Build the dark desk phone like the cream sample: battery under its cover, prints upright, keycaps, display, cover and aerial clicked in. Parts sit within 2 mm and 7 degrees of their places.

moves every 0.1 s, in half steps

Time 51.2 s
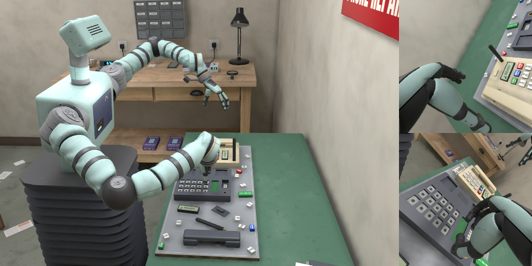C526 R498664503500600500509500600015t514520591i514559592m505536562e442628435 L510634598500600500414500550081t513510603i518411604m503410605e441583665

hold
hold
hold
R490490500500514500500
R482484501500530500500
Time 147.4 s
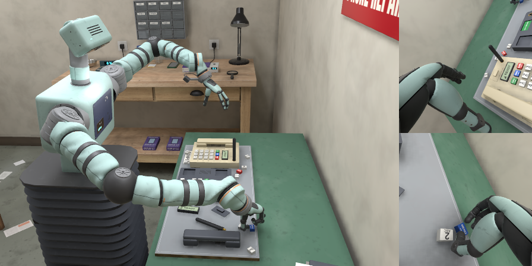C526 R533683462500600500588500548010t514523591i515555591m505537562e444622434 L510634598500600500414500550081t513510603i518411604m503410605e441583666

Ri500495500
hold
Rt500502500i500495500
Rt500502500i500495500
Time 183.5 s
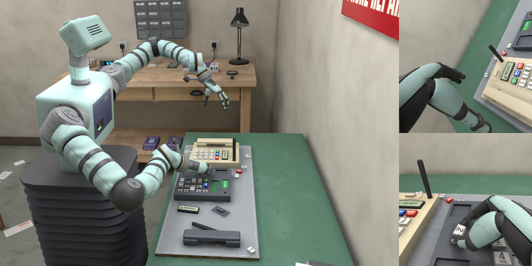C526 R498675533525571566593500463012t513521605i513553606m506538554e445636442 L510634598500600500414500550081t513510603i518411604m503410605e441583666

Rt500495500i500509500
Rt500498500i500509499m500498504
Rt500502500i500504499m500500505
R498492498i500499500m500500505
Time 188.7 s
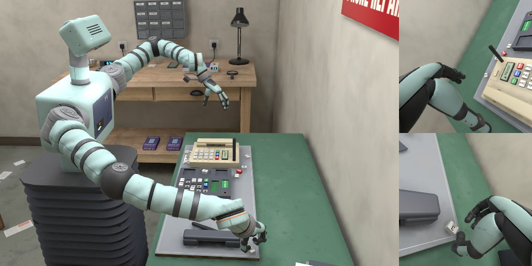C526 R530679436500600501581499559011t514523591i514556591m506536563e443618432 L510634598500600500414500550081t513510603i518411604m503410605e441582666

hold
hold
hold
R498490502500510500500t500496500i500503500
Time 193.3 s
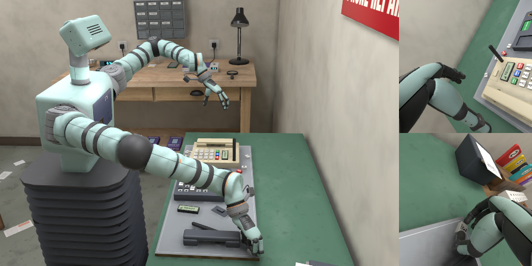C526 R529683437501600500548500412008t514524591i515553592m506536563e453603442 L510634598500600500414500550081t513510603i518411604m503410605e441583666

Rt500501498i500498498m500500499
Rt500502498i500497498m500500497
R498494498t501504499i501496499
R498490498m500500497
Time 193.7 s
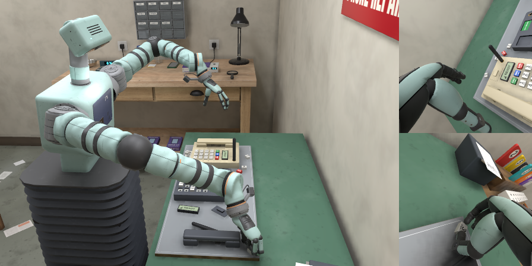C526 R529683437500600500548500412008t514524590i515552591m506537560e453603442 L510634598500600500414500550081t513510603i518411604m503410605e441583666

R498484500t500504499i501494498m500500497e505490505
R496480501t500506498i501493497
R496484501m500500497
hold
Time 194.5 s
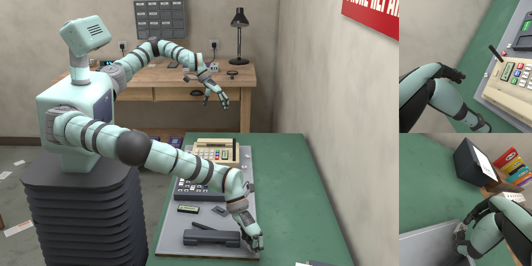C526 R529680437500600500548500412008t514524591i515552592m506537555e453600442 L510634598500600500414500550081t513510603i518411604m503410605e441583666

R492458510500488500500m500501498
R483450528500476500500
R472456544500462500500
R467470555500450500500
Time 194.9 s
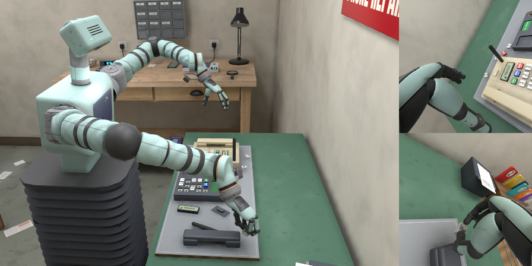C526 R525671444501600500567499426008t514524591i515552592m506538553e448593437 L509634598500600500414500550081t513510603i518411604m503410605e441583666

R464486560500444500500
R465496561500440502500
R466498559502436502500e476494478
R468498557502436500500e476494480
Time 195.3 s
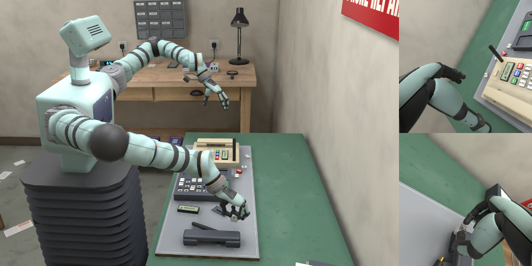C526 R518670458500600500593500463008t514524591i515552592m506538553e442590431 L510634598500600500414500550081t513510603i518411604m503410605e441583666

R467498555502436500500e478498482
R467498555502434502500e481496485
R467498555502434502500e488494492
R469496553502434500500e493488497
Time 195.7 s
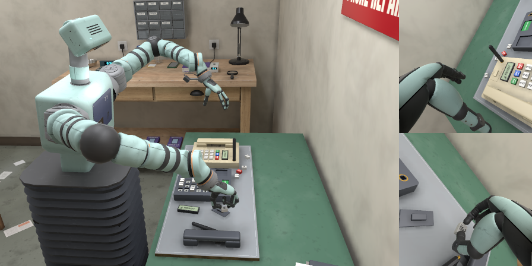C526 R511670470500600500599500512008t514524591i515552592m506538553e437588428 L510634598500600500414500550081t513510603i518411604m503410605e441582666

R469498553502432500500
R469498554502434502500
R467498555502434500500
R468498557502434500500
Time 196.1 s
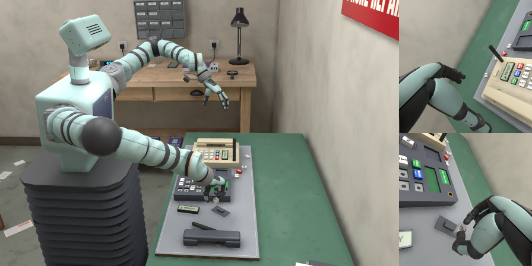C526 R505670481500600501581500559008t514524591i515552592m506538553e438585429 L510634598500600500414500550081t513510603i518411604m503410605e441582665

R468498557500436500500
R466498559500436500500
R464498560502438502500
R465498561502440502500
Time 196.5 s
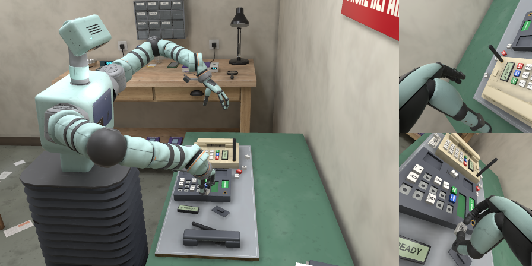C526 R499670493499600500550500587008t514524591i515552592m506538553e440592429 L510634598500600500414500550081t513510603i518411604m503410605e441582666

R465500561502444502500
R468504557500456502500
R472510548500468500500
R483518530500480500500
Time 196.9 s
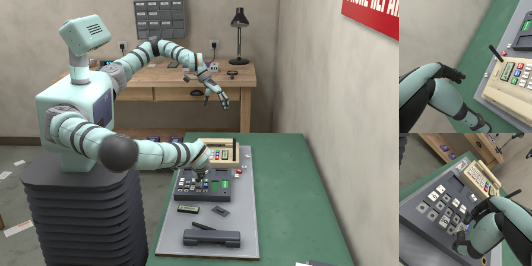C526 R492672506498600500516500599008t514524591i515552592m506538553e446598433 L510634598500600500414500550081t513510603i518411604m503410605e441582665

R492524512
R496514503502498500500
hold
R498498498
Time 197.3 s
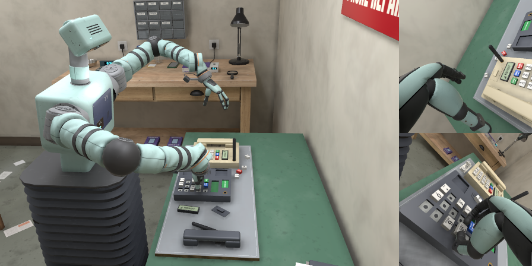C526 R492675507498600500513500599008t514524591i515552592m506538553e447601434 L510634598500600500414500550081t513510603i518411604m503410605e441582666

hold
hold
R498502498500500502500
R498506498
R498506500500500502500e507500507
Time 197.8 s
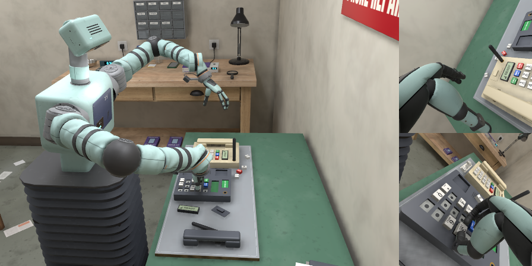C526 R492676507497600501513500599008t514524591i515552592m506538553e447602434 L510634598500600500414500550081t513510603i518411604m503410605e441582666

R496506501e507500507
hold
R498498498
hold
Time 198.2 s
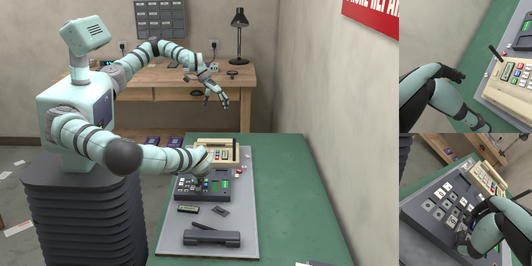C526 R491677507497600501513500599008t514524591i515552592m506538553e447602435 L510634598500600500414500550081t513510603i518411604m503410605e441583666

hold
Rt500503499i500496499
Rt501500500i500499500
Rt500499500i500501500
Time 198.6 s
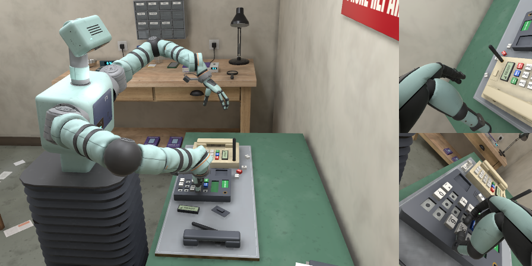C526 R491677507497600501513500599008t514524591i515552592m506538553e447602435 L510634598500600500414500550081t513510603i518411604m503410605e441583666

Rt500498500i500502500
Rt499497500i499503500
Rt499496500i499504500
Rt500499500i500504500m500499504
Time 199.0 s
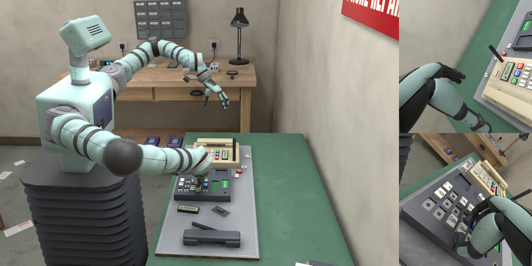C526 R491677507497600501513500599013t514521591i514555592m506538553e447602435 L510634598500600500414500550081t513510603i518411604m503410605e441583666

Rm500500505
R498492500m500500505
R498482500i500500499m500500505
R502476500m500500504
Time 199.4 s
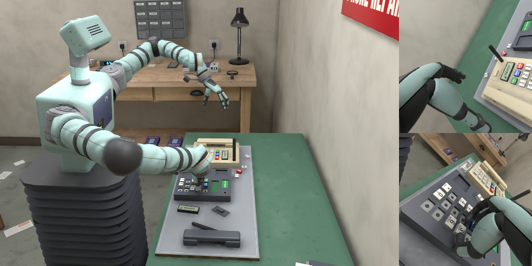C526 R492675507497600501513500599014t514521591i515557592m506537559e447601435 L510634598500600500414500550081t513510603i518411604m503410605e441583666

R508474499m500499504
R510478498
hold
R500494498
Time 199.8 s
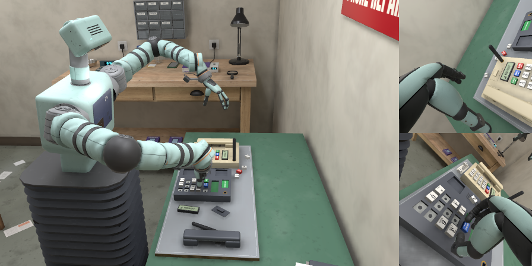C526 R493672507497600501513500599013t514521591i514557591m506536562e447600435 L510634598500600500414500550081t513510603i518411604m503410605e441583666

R498496498
hold
R496500501t500505499i500495500
R496504501
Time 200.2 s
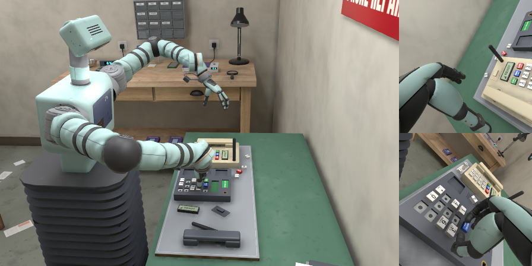C526 R493672506497600501513500599010t514523591i515555591m506536562e447600435 L510634598500600500414500550081t513510603i518411604m503410605e441583666

R496506501
R496508499i501495500
R494508499t501502500i501495500
R492508499
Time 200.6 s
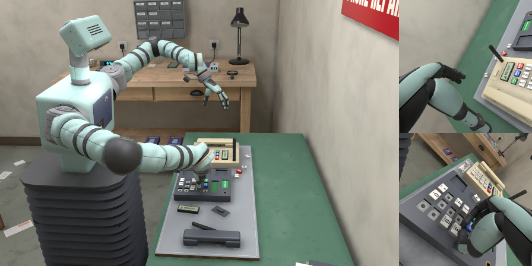C526 R493674506497600501513500599004t514527590i516549591m506536562e447601435 L510634598500600500414500550081t513510603i518411604m503410605e441583666

R492508501t500502500i500495500
R494506501t500503500i500495500
R496508499
R498512498t500504500i501496500
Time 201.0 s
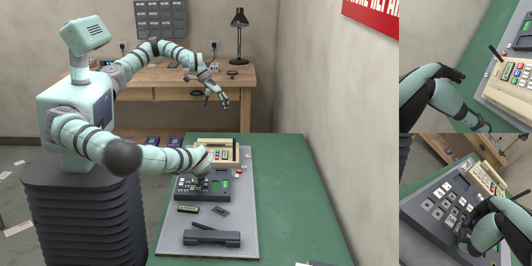C526 R492677507497600501513500599000t515529590i516544591m506536562e447602435 L510634598500600500414500550081t513510603i518411604m503410605e441583666

R500514500t500504500
R498518498
R497520496t500502501
Rt500502501
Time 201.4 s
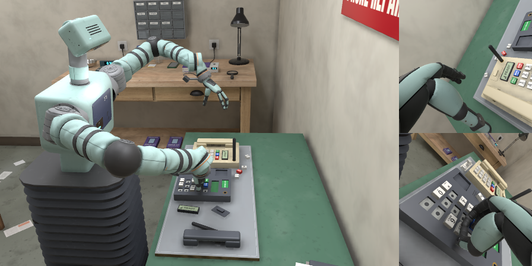C526 R492677507497600501514499599000t514532589i517542590m506536562e448603435 L509634598500600500414500550081t513510603i518411604m503410605e441583665

R497510496
R497494496
R502478498t500503501
R506464497t500504500
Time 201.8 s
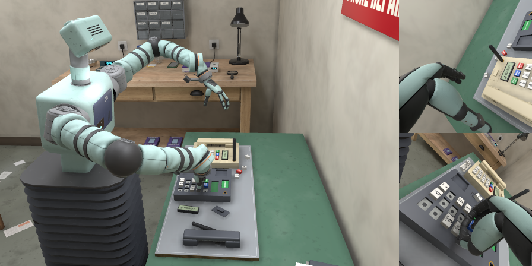C526 R493675507496600501514500599000t514533591i516543592m506536562e447602435 L510634598500600500414500550081t513510603i518411604m503410605e441583665

R504466497t501503499i500497498
R500482500t502508495i502491494m500500498
Rt503513491i503486490m500500497
Rt502514490i503486489
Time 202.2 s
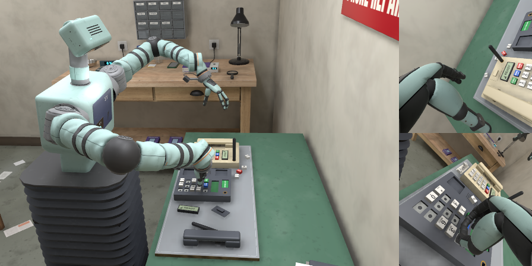C526 R493672506497600501513500599000t515534590i516542591m506536560e447600434 L509634598500600500414500550081t513510603i518411604m503410605e441583666

Ri503487490m500500497
Rt502513492i503488492m500500497
Rt501508495i501493495
Rt501503498i501497498m500500497 Li499500500m500506500
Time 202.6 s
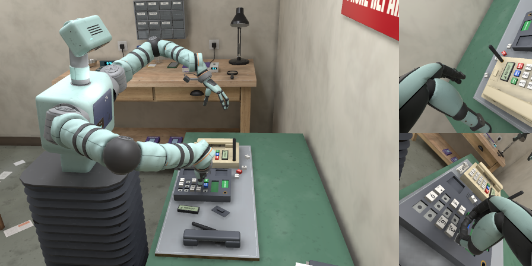C526 R493672506497600501513500599000t515534590i517542591m506536557e447600434 L510634598500600500414500550081t513510603i518411604m503411605e441583666

Rt500500499i500500499 Li498500500m500528495
Ri500500499m500500498 Li496500500m501547477
Rm500501499 Li496500500m501545463
Rm500501500 Lm502527465
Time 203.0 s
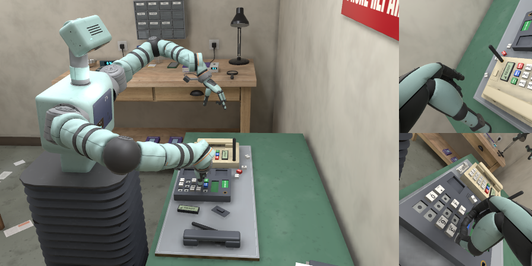C526 R493672506497600501513500599000t514533590i517543591m506536555e447600434 L510634598500600500414500550065t513510603i514411604m504454586e441583666

Rm500500501
Rm500500502
Lm500500495
R498494498e503492504 L497496496t500498501i500503501
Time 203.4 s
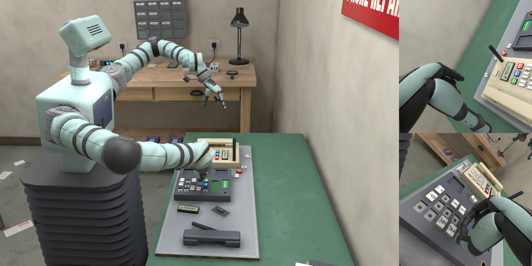C526 R493672506497600501513500599000t514533590i517543591m506537557e447600434 L510634598500600500414500550060t513510603i513412604m505463564e441583666

R498474498 L496496478500504500500t500492501i500508499
R498448498500502500500 L494498454500512500500t500489498i499512494
R499424494500506500500 L490498433500520500500t500488494i500512490
R499406486500512500500 L489496417500526500500i500511487
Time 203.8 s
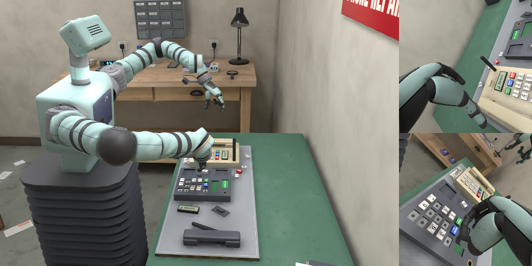C526 R494659506497600501517500599000t514533590i517543591m506537557e445594433 L508634587500600500420500560040t513497602i513427598m505463563e446583662

R499400472500518500500i500498499 L489496408500532500500i501510491
R500402457500524500500e455444476 L488498405500538500500t497502492i501510495
R502416443500532500500t501502499e446446473 L486498405500542498500i501509499
R501432431500540500500 L487496407500542498500t499501487i500505500
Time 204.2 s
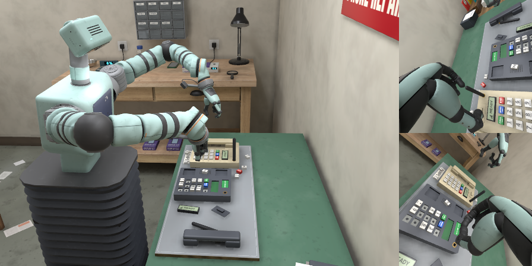C526 R494640495498600501538500593000t514533590i517542591m506537557e435581428 L506634566500600501441500581030t513494597i514439591m505463563e458585652

R502454420498546498500 L487496409498544500500t499494491i500504500
R503470416498548498500 L489498408498544500500t501489495
R502484414500550500500 L489500408500544498500t501489497
R504494412498550498500 L490504410500544498500t500495500i500502500e544520421
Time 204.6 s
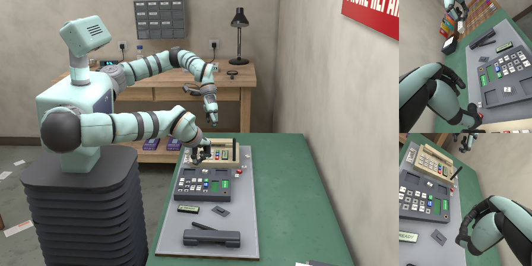C526 R495634476499600501569500572000t515533590i517542591m506537557e421577421 L504635545500600501471499596019t514484591i514441591m505463562e469589637

R504498410498548498500 L488516411498542500500t500498499i501506498m500500498
R502496410498546500500 L488532415498538500500i500500501m501500500
R502498412498542500500 L490554427500534498500t501497499i500499500
R503498416498538498500 L491570439500528498500t500496499i500502499m500501500
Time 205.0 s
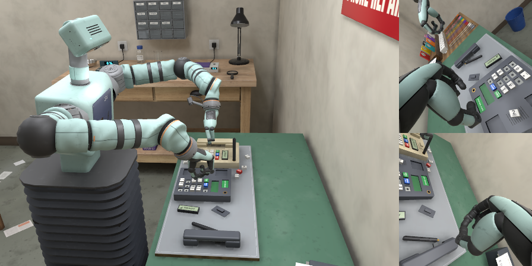C526 R496635456500600501589500545000t515533590i517542591m506537557e410578417 L502644527500600501499499600016t514481590i514442592m506463562e476597620

R503496428498528498500 L494578458498520500500t501498500i500499500m500500501
R502494445498518500500 L496578476498514500500t500499500
R500496469498510500500 L496570491500508498500
L498554498500504498500
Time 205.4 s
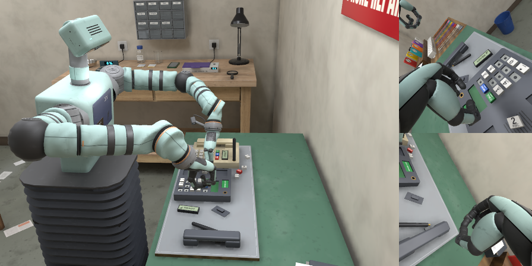C526 R497635445500600500594500533000t515533590i517542591m506537557e405578416 L501661521500600500509500600014t514480590i514442592m505463563e478610612

L498526502i500499500
L496506503
hold
hold
